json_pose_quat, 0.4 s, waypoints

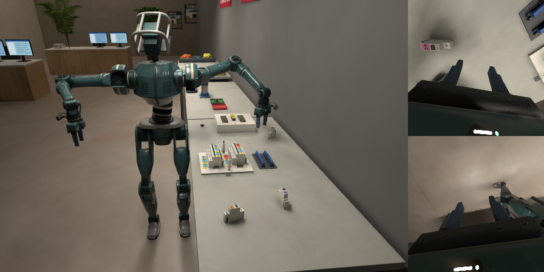R 330 -413 146, -1 0 -100, -100 0 1, 58. L 130 653 122, 1 0 -100, 57 -82 1, 58. Base. Camera 1630 165 752, -90 7 -42, 8 100 0
{"right": {"position": [0.330, -0.413, 0.146], "rotation": [0.005, 0.709, -0.706, -0.001], "gripper": 0.058}, "left": {"position": [0.130, 0.653, 0.122], "rotation": [0.003, 0.954, 0.301, 0.005], "gripper": 0.058}, "base": [0.000, 0.000, 0.000]}

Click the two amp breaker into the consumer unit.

{"right": {"position": [0.330, -0.413, 0.145]}, "left": {"position": [0.074, 0.748, 0.112], "rotation": [-0.003, 0.924, 0.384, 0.004]}}
